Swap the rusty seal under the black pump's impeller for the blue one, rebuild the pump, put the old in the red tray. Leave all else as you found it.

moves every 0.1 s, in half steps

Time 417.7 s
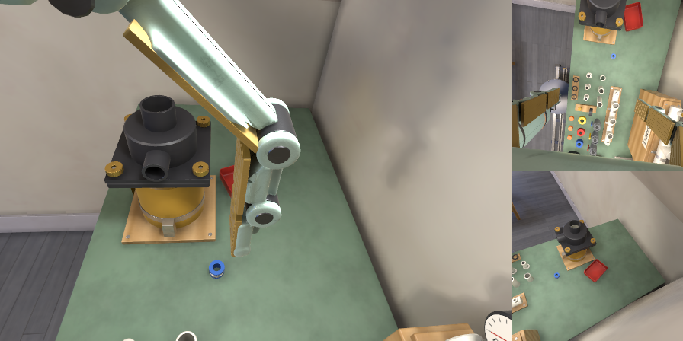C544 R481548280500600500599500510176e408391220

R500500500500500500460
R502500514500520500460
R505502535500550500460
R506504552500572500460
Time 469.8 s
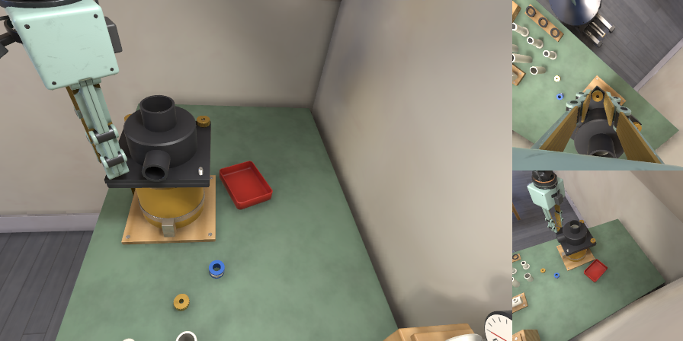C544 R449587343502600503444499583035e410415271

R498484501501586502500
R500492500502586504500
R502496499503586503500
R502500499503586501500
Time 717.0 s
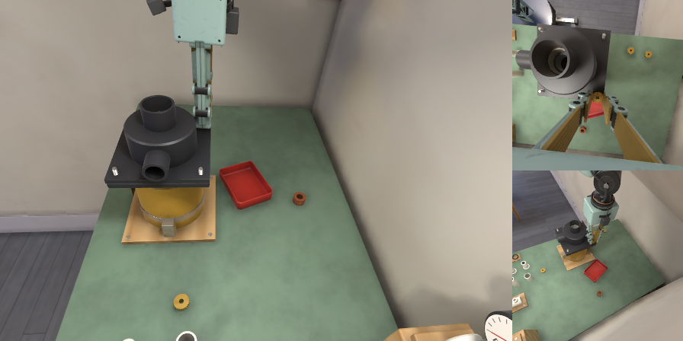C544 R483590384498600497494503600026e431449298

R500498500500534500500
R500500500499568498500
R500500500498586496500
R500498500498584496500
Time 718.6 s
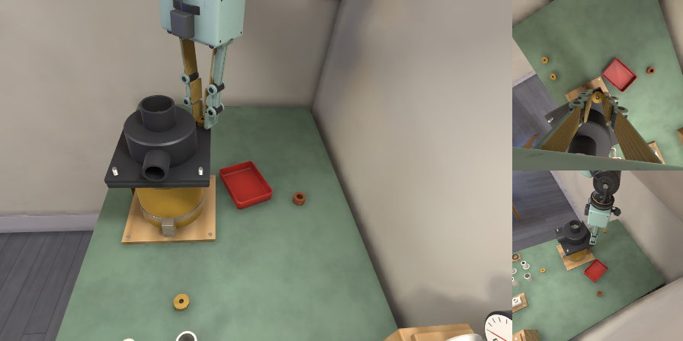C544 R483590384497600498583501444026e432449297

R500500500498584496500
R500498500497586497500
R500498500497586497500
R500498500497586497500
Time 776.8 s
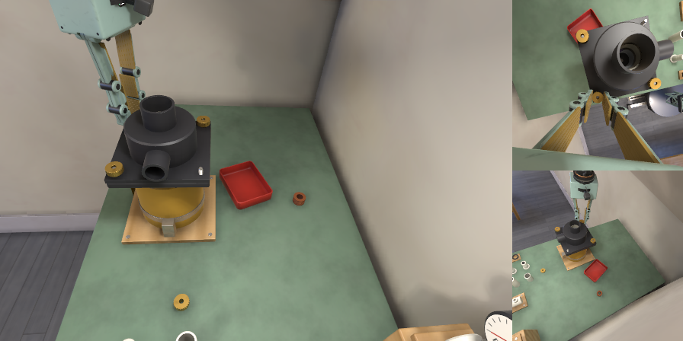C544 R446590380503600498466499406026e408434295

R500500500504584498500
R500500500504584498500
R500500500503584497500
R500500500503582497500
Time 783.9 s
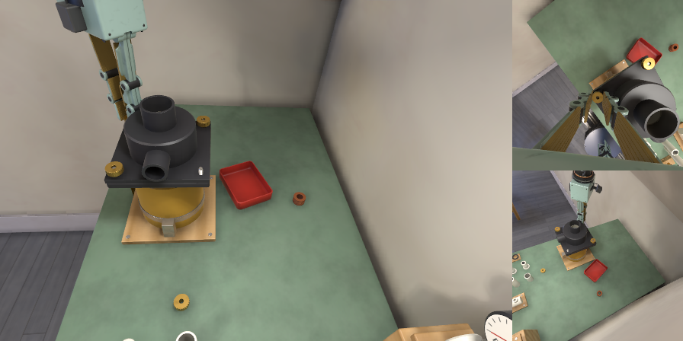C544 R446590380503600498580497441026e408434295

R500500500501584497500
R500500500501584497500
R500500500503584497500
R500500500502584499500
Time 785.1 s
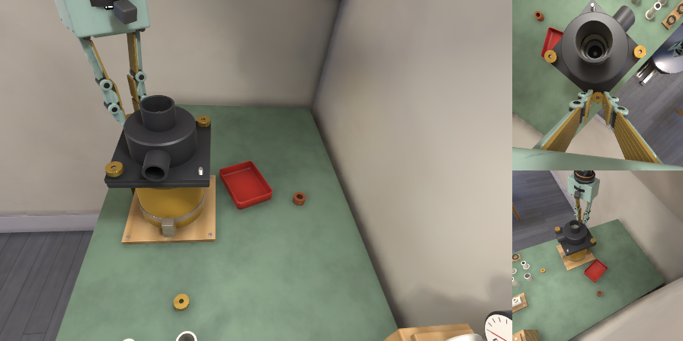C544 R446590380502600497418500442026e409434296

R500500500505584496500
R500500500505584496500
R500500500503582497500
R500500500501556497500
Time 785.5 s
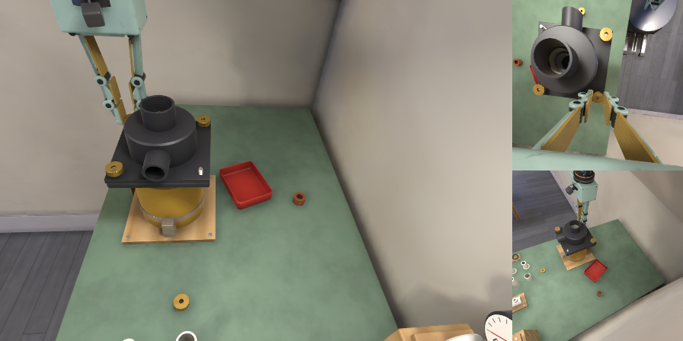C544 R446590380502600497400502497026e409434295

hold
R500500500501504497500
hold
hold
R500500500499500498510
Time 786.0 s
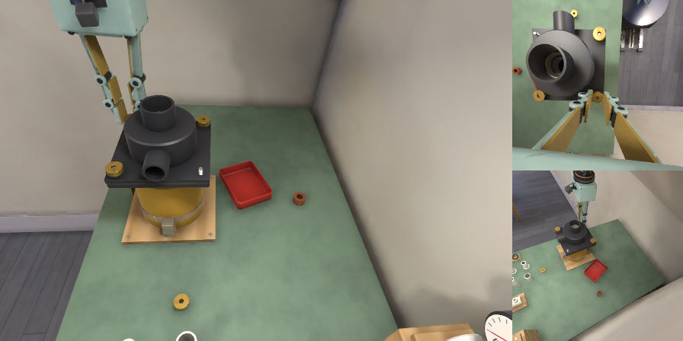C544 R446590380502600498400502502026e409434295

R500500500499500498509
hold
hold
R500498500500498500500
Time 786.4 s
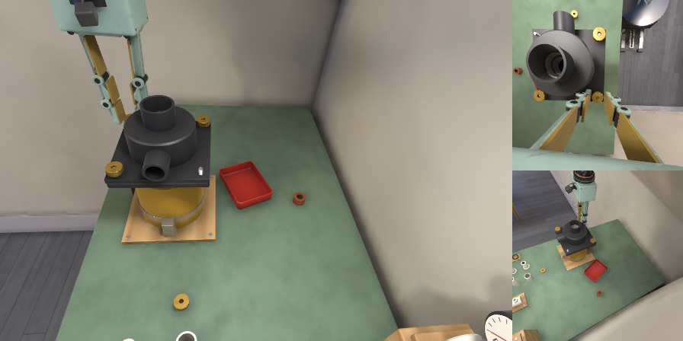C544 R446590380503600497400503502035e408434295

R500490500500472500500
R500478500498440501500
R500474500498422501500
R500478500499416503500
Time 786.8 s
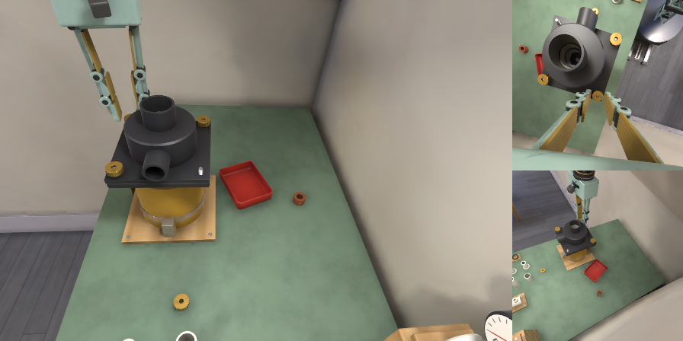C544 R446587380503600498406502467035e408432294

R500488500497414503500
R500494500496412502500
R501500502496414502500
R500500500496414502500
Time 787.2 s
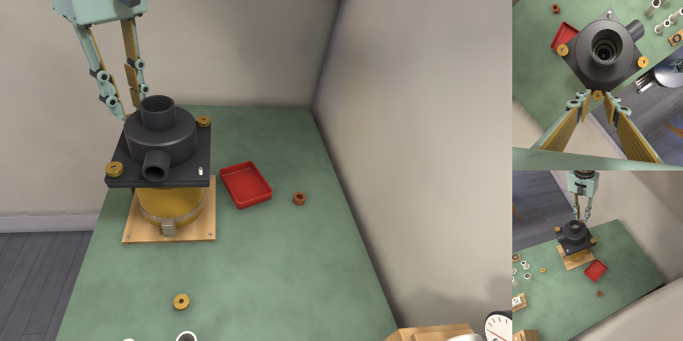C544 R446585380503600498443500418035e407432293

R500502500498414501500
R500502500499412503500
R499500498497412503500
R502500499496414502500
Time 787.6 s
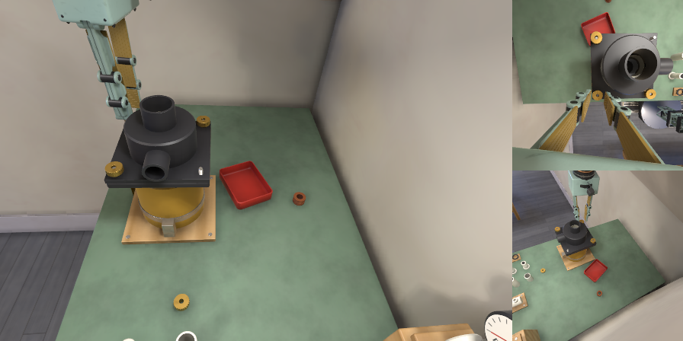C544 R446585380503600498502498400035e408432293

R500500500498414501500
R500500500498414501500
R500500500496414502500
R498500501496414502500
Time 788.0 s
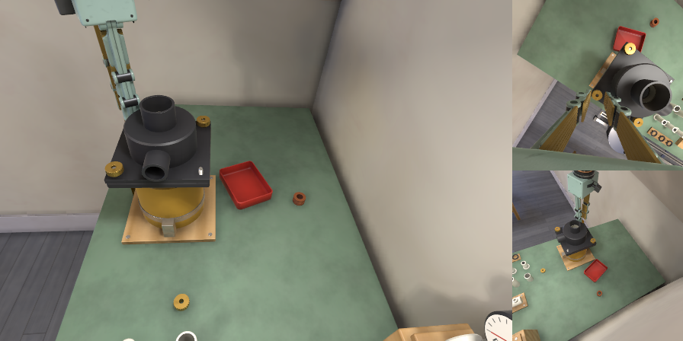C544 R446585380503600498560496420035e407432293

R500500500497412503500
R500500500499412503500
R500500500499414503500
R500500500498414501500
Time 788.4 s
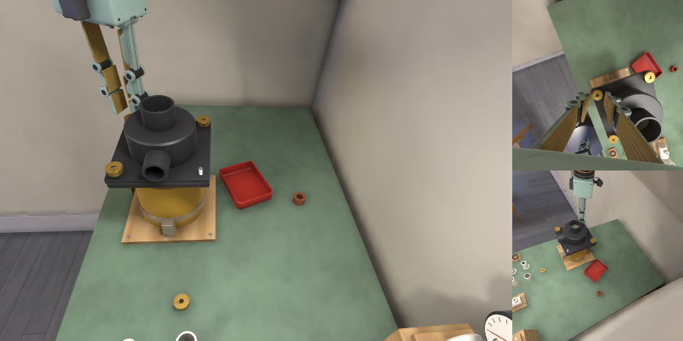C544 R446585380503600498596497471035e408432293

R500500500496414502500
R500500500496414502500
R500500500496414502500
R500498500498414501500
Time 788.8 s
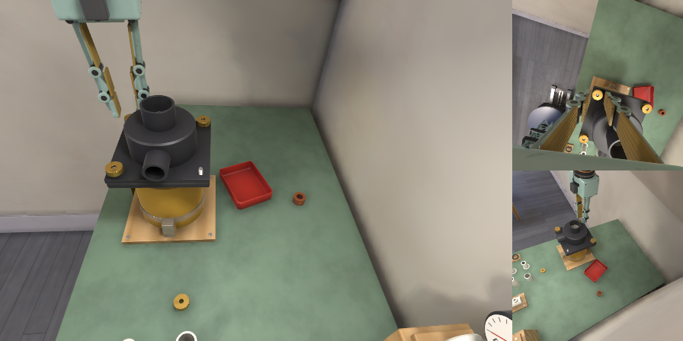C544 R446585380503600498597498525035e407432293

R500500500499414503500
R500500500499414503500
R502500499496412502500
R500504500496412502500
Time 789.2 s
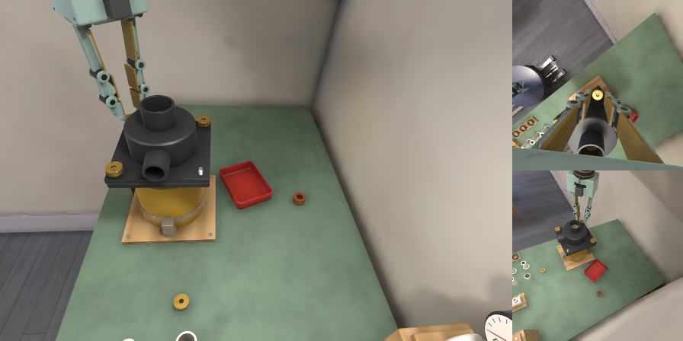C544 R446585380503600498557500582035e408432293

R500508500498414501500
R500516500499414503500
R500524500499414503500
R500526500496424502465
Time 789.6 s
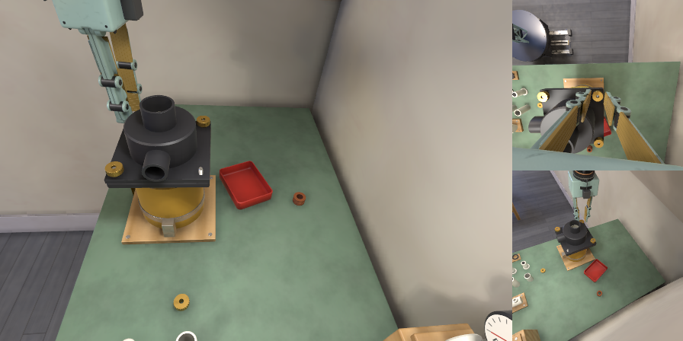C544 R446588380502600498499502600035e408433294

R500516500498456501500
hold
hold
R500498500500500500500
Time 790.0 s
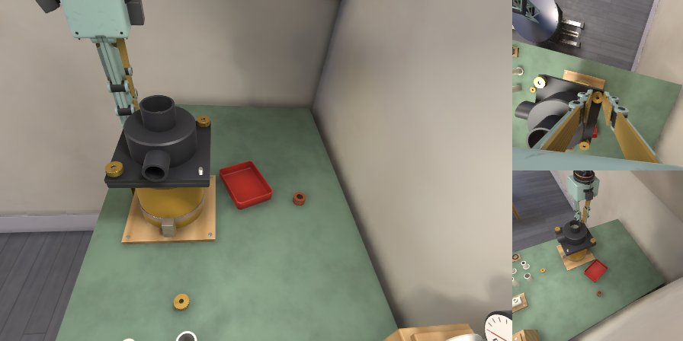C544 R446590380502600498479503598027e408434295

hold
hold
hold
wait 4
R502498499502534499500
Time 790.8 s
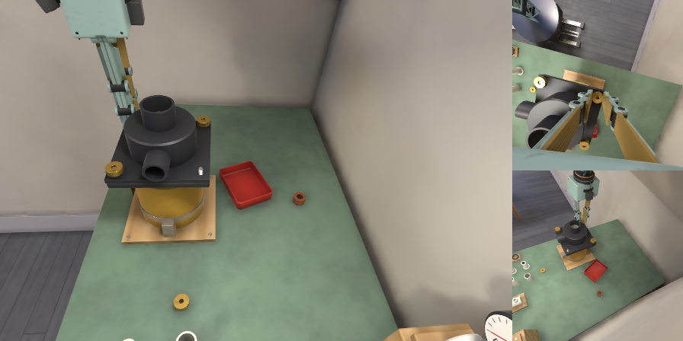C544 R446590380502600498480503598027e408434295

R502498499504568498500
R502498499503584497500
R500498500503584497500
R500498500502584499500
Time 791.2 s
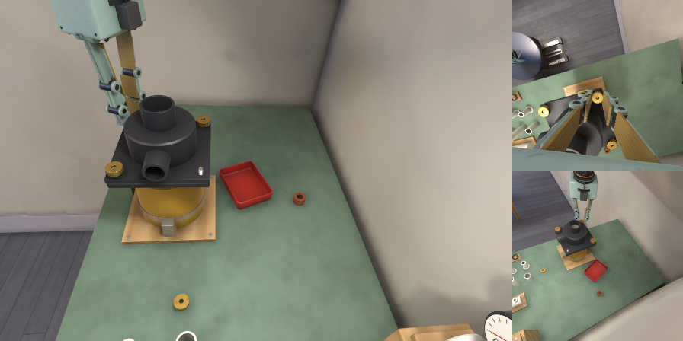C544 R446590380503600497538501592027e408434295

R502498499504584498500
R502498499504584498500
R500498500503584497500
R500498500503582497500
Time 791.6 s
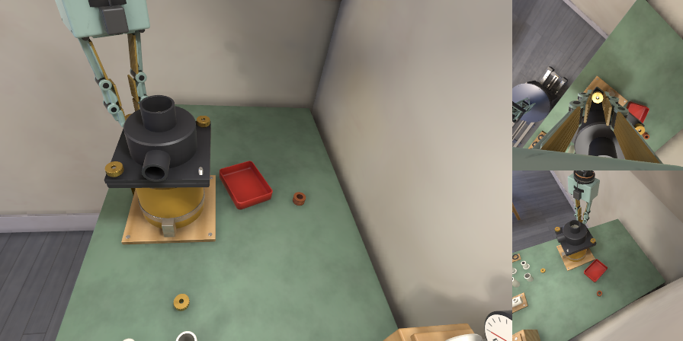C544 R446590380502600497584500554027e409434295

R500498500503582497500
R502498499503584497500
R502498499503584497500
R500498500503584497500
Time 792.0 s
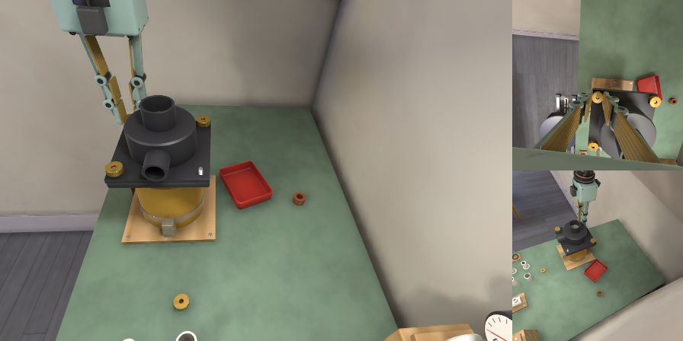C544 R446590380502600498600498497027e409434295

R500498500503582497500
R500498500503582497500
R500498500502584495500
R500498500500584496500
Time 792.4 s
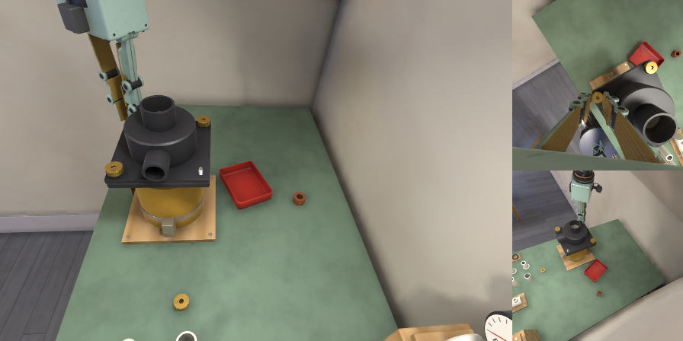C544 R446590380503600499581497441027e409434295

R500498500501584497500
R500498500501584497500
R500498500503584497500
R500498500501582497500
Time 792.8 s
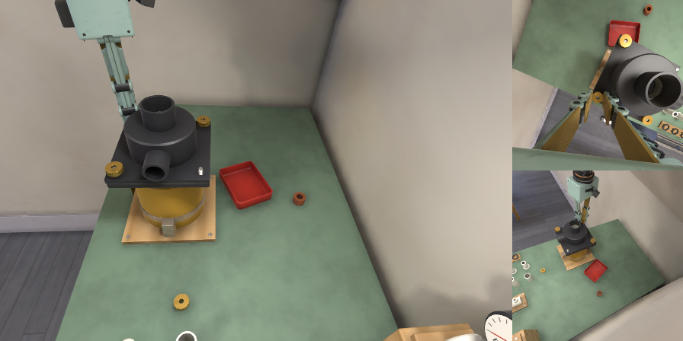C544 R446590380503600498533497406027e408434295

R500498500502582499500
R500498500502584499500
R500498500504584498500
R500498500503584497500
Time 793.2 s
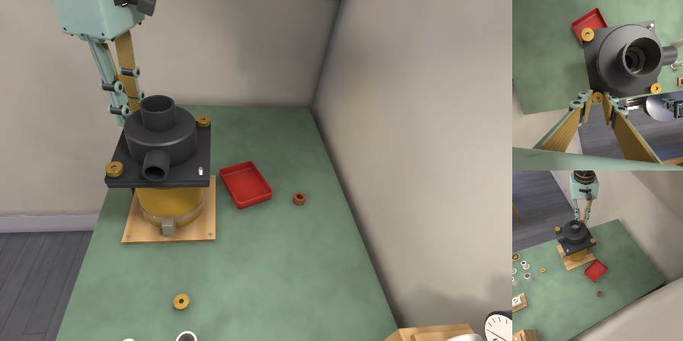C544 R446590380502600497473498404027e408434295

R500498500503584497500
R500498500504584498500
R500498500504584498500
R500498500505584498500
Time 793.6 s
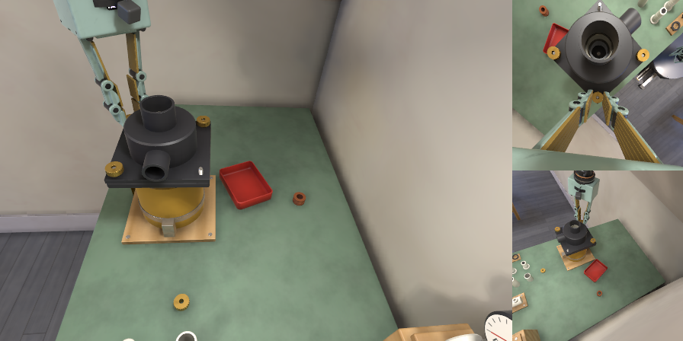C544 R446590380502600497428499431027e409434296

R500498500503582497500
R500498500503582497500
R500498500503584497500
R500498500503566497500
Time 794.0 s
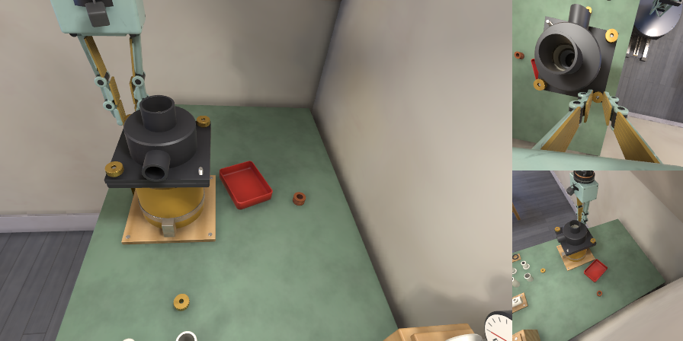C544 R446590380503600498401502489026e408434295

R500498500502536499500
hold
hold
R500500500500502500510
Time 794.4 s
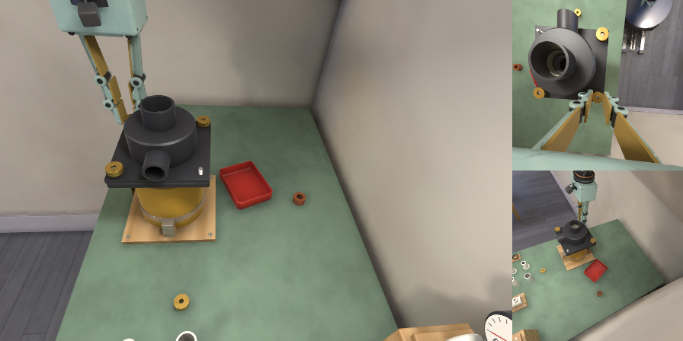C544 R446590380502600498400502497026e408434295

R500500500500502500509
hold
hold
hold
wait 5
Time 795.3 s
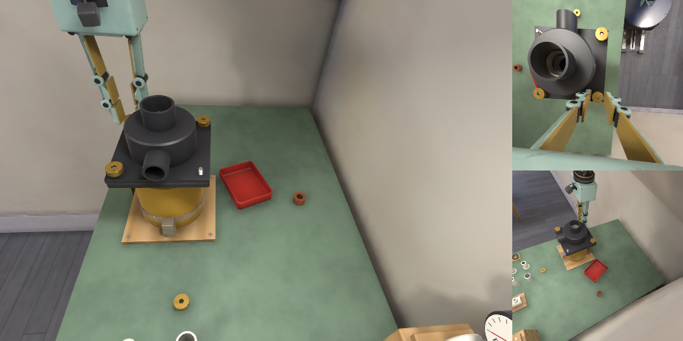C544 R446590380502600498400502498035e408434295

R500476500
R500448500500496500500
R502420495500480500500
R504410489500460500509
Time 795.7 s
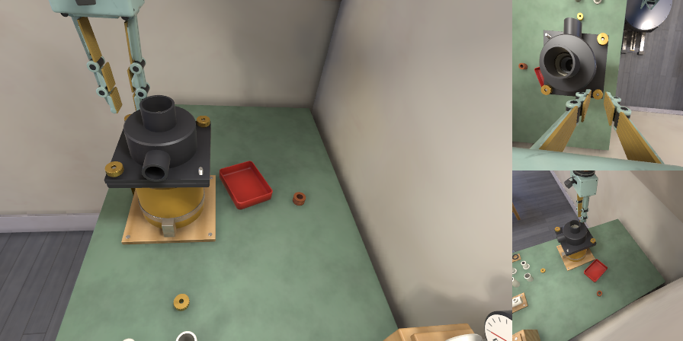C544 R446581380503600498400503492035e407430291

R514404472498444501500
R523404454497434503500
R538426428497430503500
R546452407497430503500
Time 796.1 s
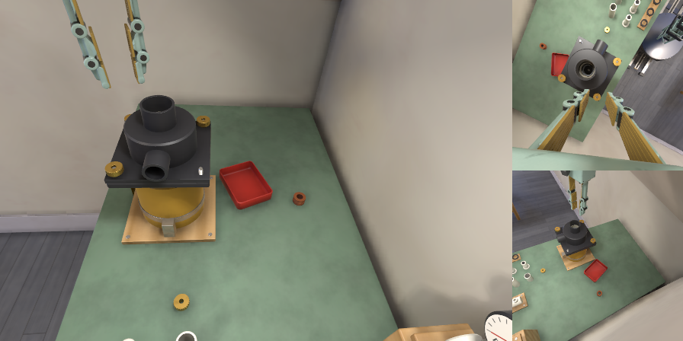C544 R450563371502600499414502450044e406419279

R552478396496430502500
R554498392496428502500
R553516393496430502500
R551526394496430502500
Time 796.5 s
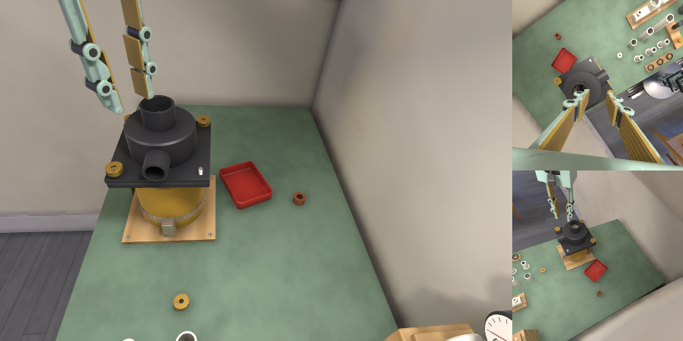C544 R459561352502600500444501417044e410410264

R549536399496432500500
R547546404496432500500
R547558409496430500500
R543570415496430500500
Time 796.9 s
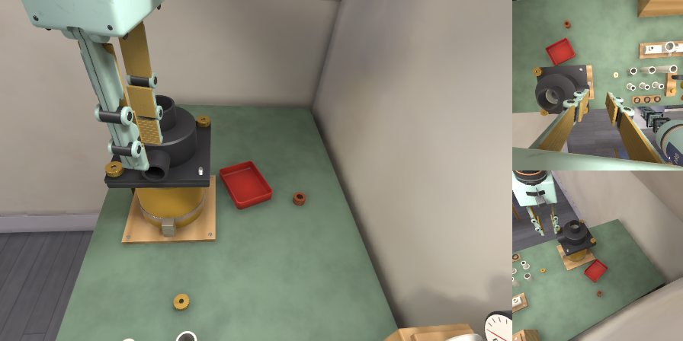C544 R470570329501600501497501400044e417408257

R539586421496428500500
R532598431497428499500
R528608441497426499500
R524616452497424499500
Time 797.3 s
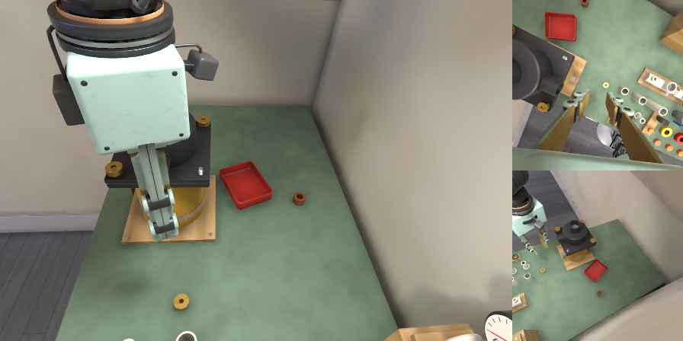C544 R477589314500600500547500412044e428414258

R520622462499424498500
R514622472499426498500
R510620478499428498500
R507620486499428498500
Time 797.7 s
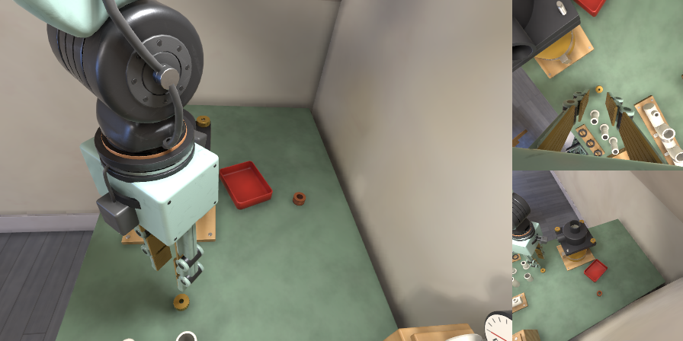C544 R481615308499600499586500449044e441427266

R503606492502438499500
R500578496502452499500
R502550499501470497500
R500524500501486497500
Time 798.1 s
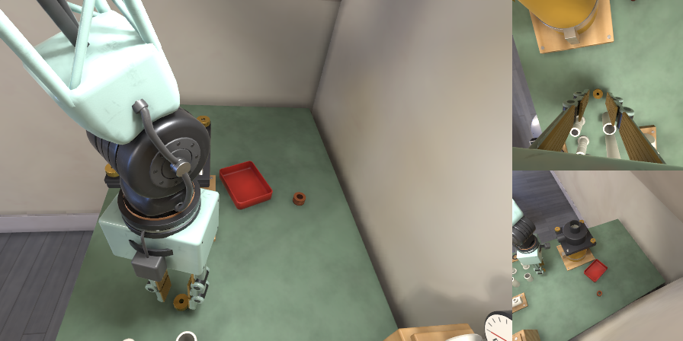C544 R481632306499600499599501483044e450439274

R500508500
R500500500502500499500
hold
R500500500500500500500
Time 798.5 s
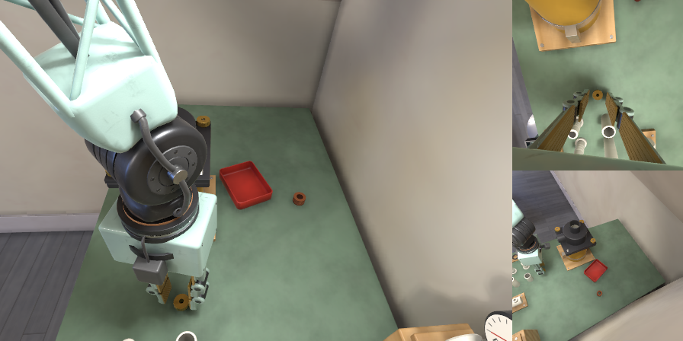C544 R481633307500600500599500485044e450439274

hold
hold
R500514500
R501526502
R501532502
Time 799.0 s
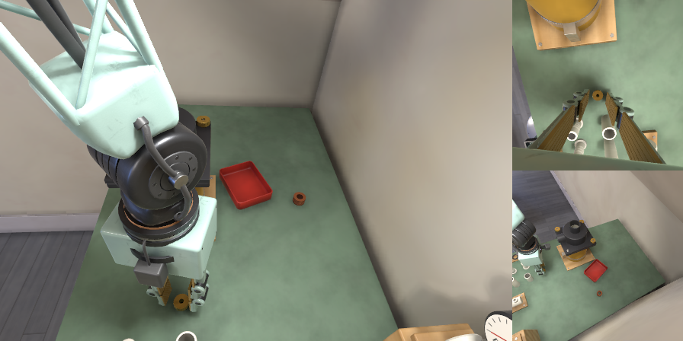C544 R481636307500600500599500485044e451442275

R500526500
R499516498
R500506500
hold
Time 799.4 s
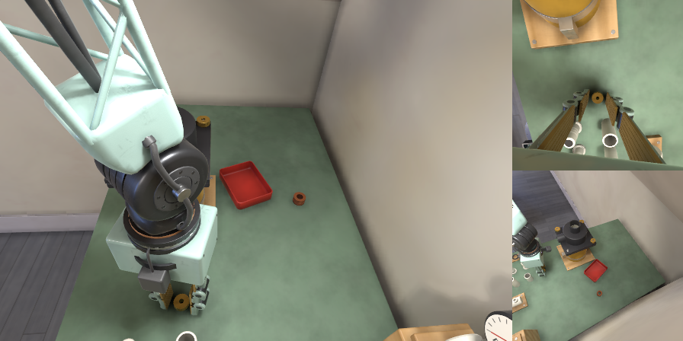C544 R481640307500600500599500485044e453444277

hold
R500500500500500500460
R500500500500500500460
R500500500500500500460
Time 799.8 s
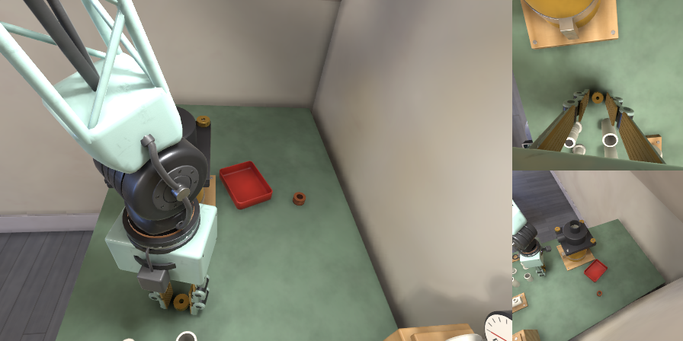C544 R481640307500600500599500485039e453444277

hold
R500500500500500500467
hold
hold
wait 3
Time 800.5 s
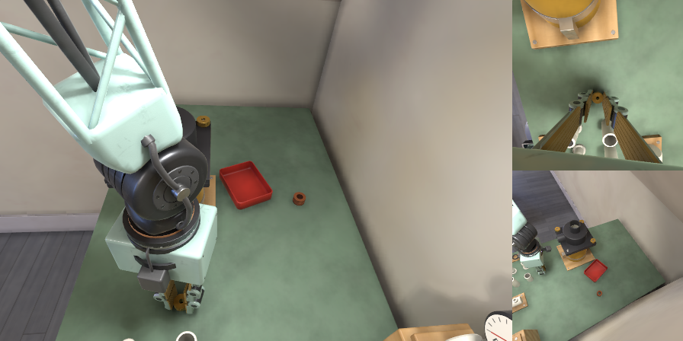C544 R481640307500600500599500485026e453444277

R500474500500490500500
R501446502500476500500
R500416504500454500500
R500404511501436502500
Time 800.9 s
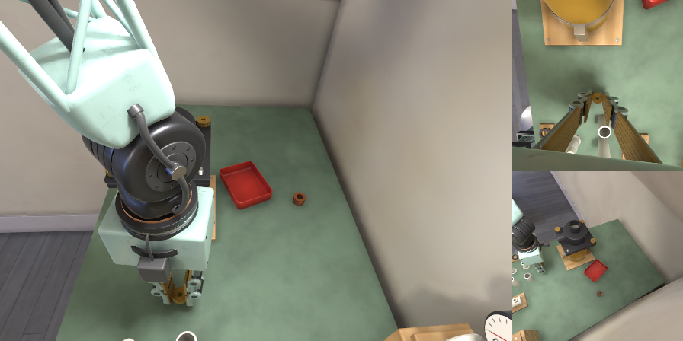C544 R481632307500600500600500496026e448437273

R502394519499424503500
R504390529501420502500
R506396543501420502500
R507402554501422502500
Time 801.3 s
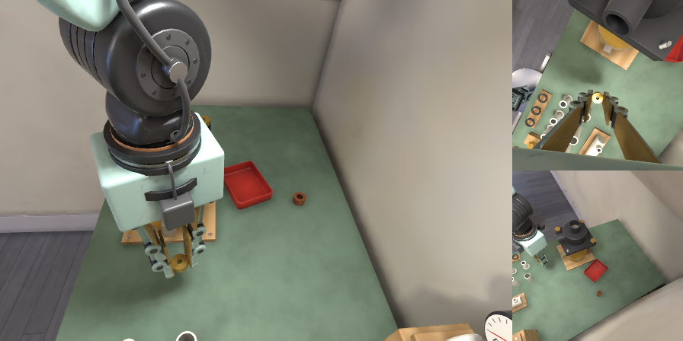C544 R482608313500600501584500554026e439424265

R507410569501422502500
R509416577503420501500
R510420581503420501500
R511424583503422501500
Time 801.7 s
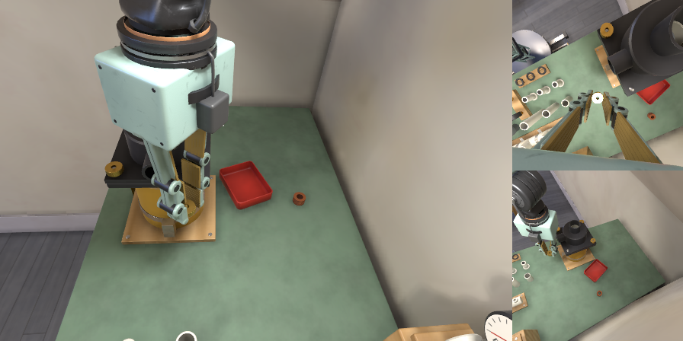C544 R484590327498600501542500591026e432420264

R510434585504424500500
R508446582504430500500
R507474569504442500500
R508504551504458500500
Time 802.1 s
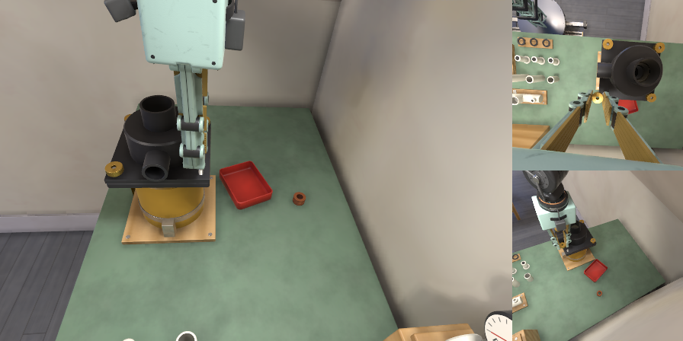C544 R486578343497600501494499600026e430422269

R505532531504472500500
R501544513504484498500
R499534503504492498500
R499514498
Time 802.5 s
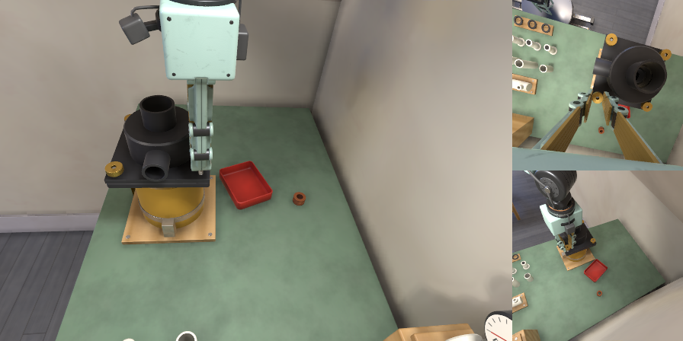C544 R486585347497600502479498598026e433426273

hold
hold
R501512502
R501522502
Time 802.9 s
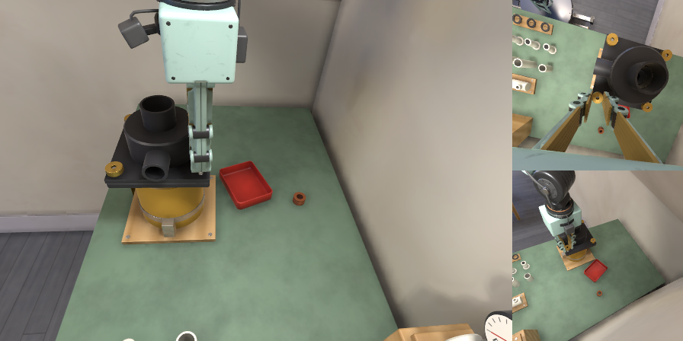C544 R486586347497600503479497598026e433426273

R501526502
R500518500
R500512500
hold
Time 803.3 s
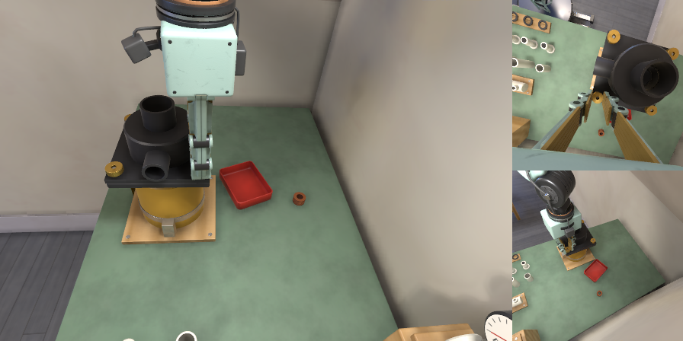C544 R486590347498600503479497598026e434428274

hold
R501502502
R501504502
hold
hold
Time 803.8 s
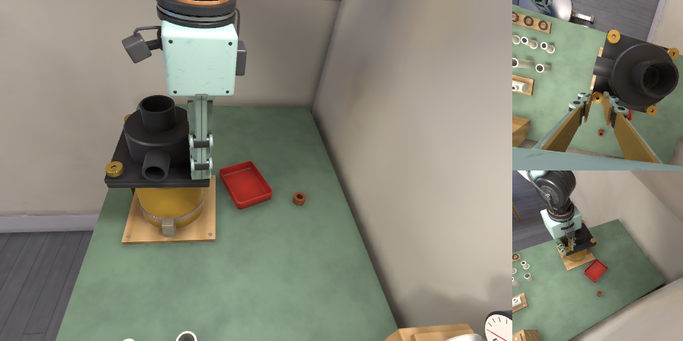C544 R486590347497600502479497598026e434428274

R501506502498534501500
R501506502498568501500
R501504502498586501500
R501504502498584501500
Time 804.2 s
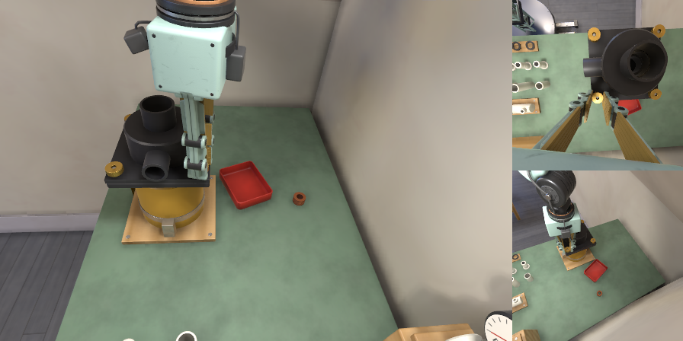C544 R486590347498600502517498599026e434428275

R501504502499584503500
R501504502499586503500
R503504501499586503500
R501504502496586502500
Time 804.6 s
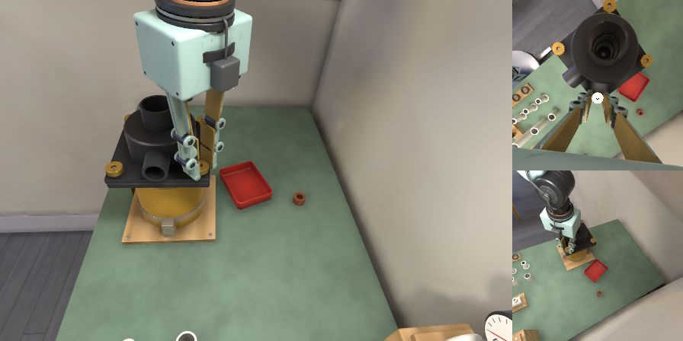C544 R486590347498600503570500572026e434428274

R501504502496586502500
R500504500497586503500
R502504499499586503500
R502502499499586503500
